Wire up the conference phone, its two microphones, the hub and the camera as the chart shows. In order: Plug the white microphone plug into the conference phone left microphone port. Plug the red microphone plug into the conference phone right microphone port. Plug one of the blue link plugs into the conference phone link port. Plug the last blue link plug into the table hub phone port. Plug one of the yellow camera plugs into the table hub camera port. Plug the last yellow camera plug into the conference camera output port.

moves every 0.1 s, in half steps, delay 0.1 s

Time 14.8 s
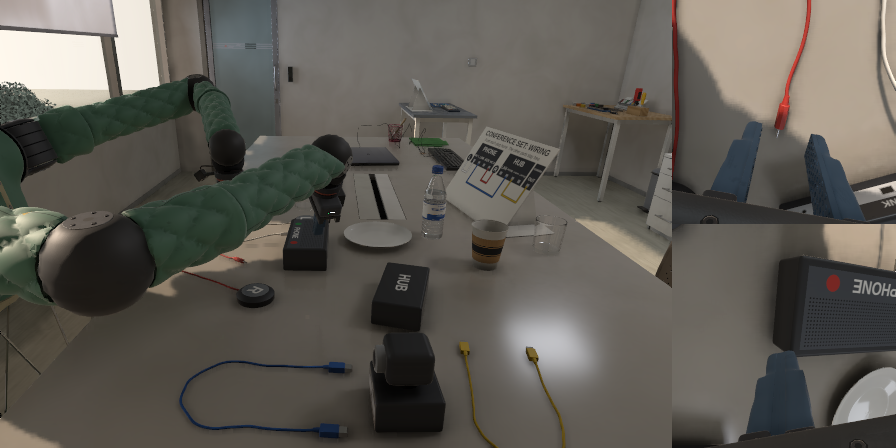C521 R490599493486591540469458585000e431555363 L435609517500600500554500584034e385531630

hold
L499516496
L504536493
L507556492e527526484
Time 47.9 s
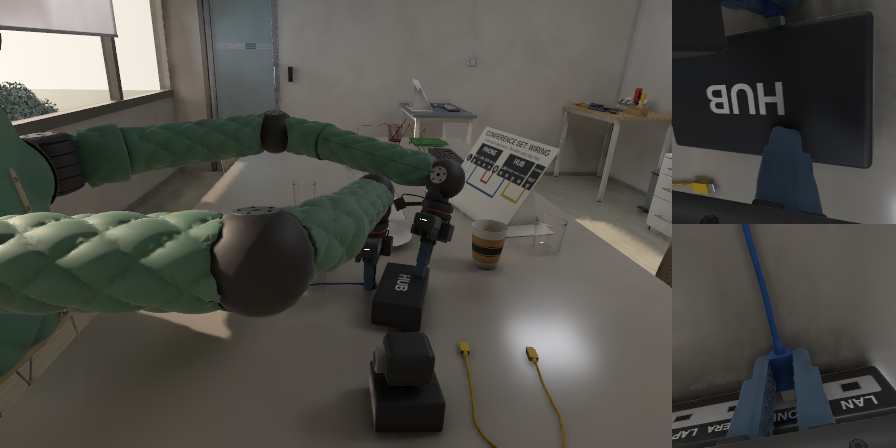C521 R520624474500600500526500596015e477551356 L546615470475590465552543574000e456550560

hold
hold
R508498496
R512498496
R515498494
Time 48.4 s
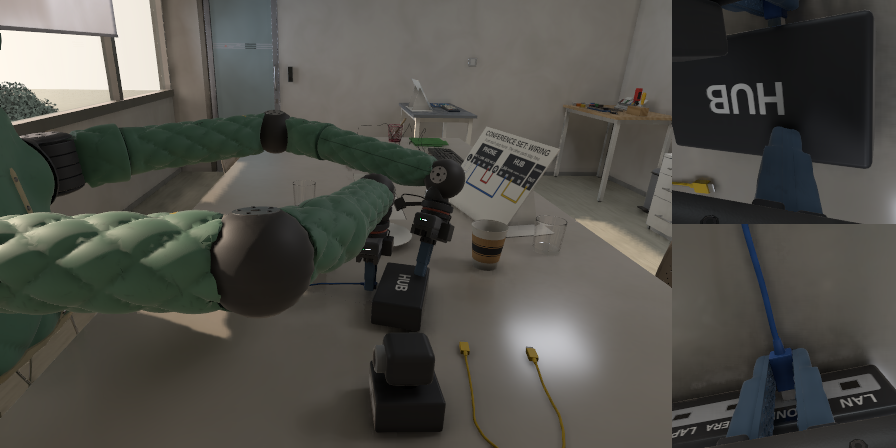C521 R520624474499600500526500596015e477551356 L546615470475590465552543574000e456550560

R515498494
R517498493
R519498494
hold
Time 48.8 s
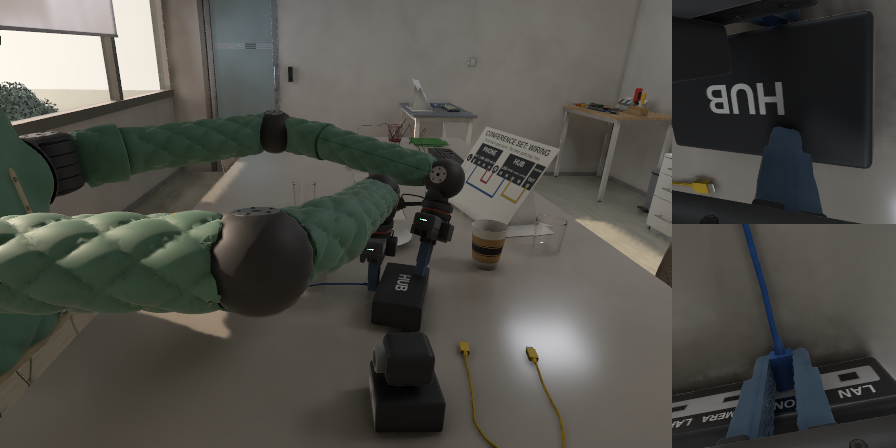C521 R522624473499600500526500596015e477551356 L546615470475590465553543574000e456550560

R512498496
hold
hold
R503498497
R498498499
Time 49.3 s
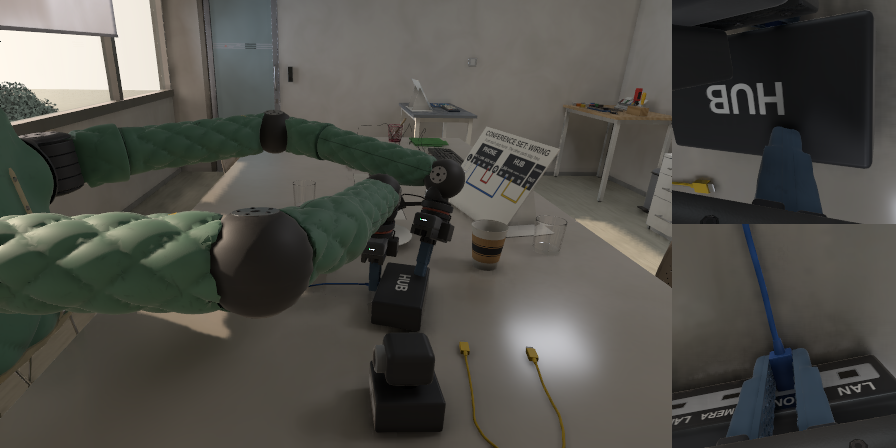C521 R522624473498600500527500596015e477552357 L546615470475590465553543574000e456550560

R496498499
hold
hold
R496498499500502500519 L499508497
L499494497
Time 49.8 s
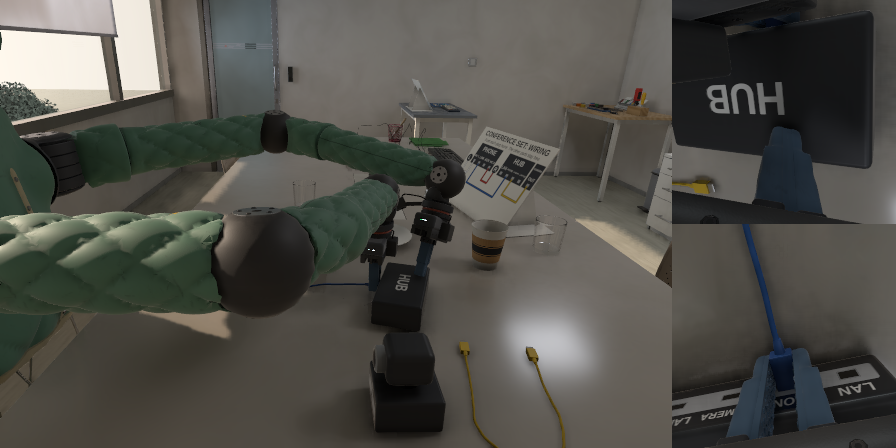C521 R522624473500600500527500596015e477551356 L546615470475590465552543574000e456550560

L499474497
L497454497
L495458496e506490489
L494480498e509498486
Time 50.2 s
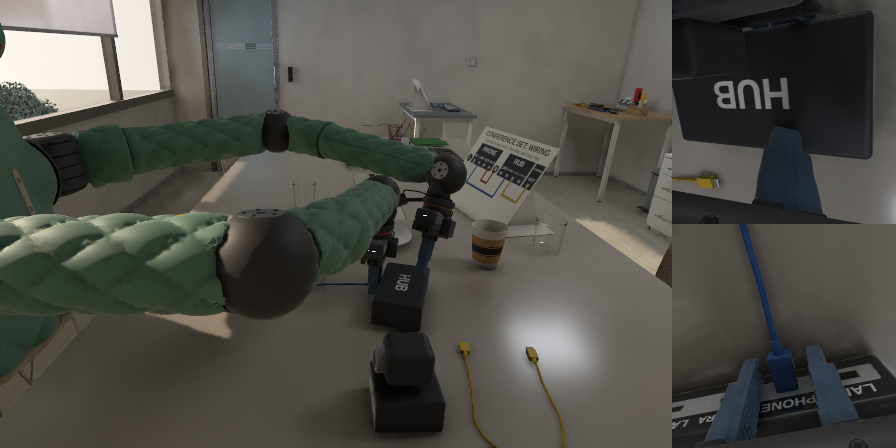C521 R523625473500600500527500596034e477551356 L547611470475591465553542574000e456549561

hold
R501498498
hold
hold
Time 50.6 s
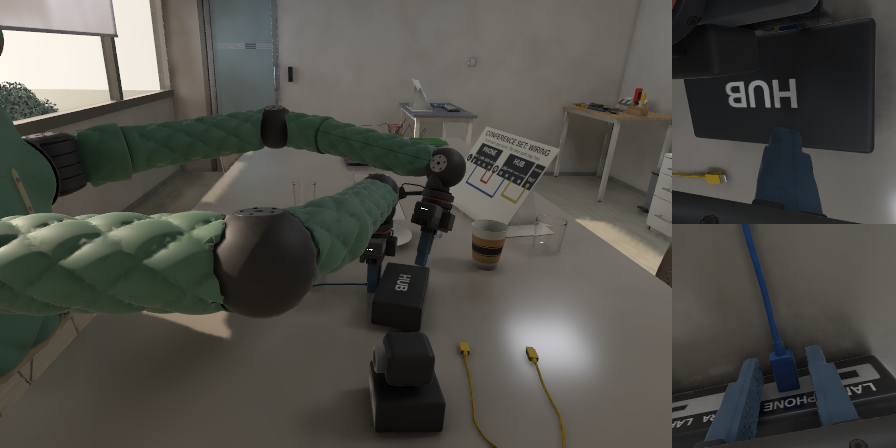C521 R522624473500600500527500596034e477551356 L546609470476591466553542574000e455547561

hold
hold
hold
R496476501 L504476506500500500540
